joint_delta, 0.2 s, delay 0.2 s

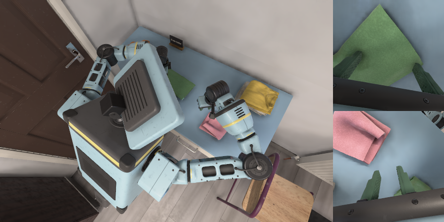R joints 132 56 -81 117 106 -95 19, 448 -229 959, 0 14 -99, -70 71 10, 34. L joints 126 28 -96 89 88 -86 5, 576 138 843, 7 4 -100, 82 56 8, 106. Torso joints 323. Base. Camera 99 -324 1746, 26 30 -92, 58 -81 -10

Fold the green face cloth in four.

L511502507503504487505496 B500500500
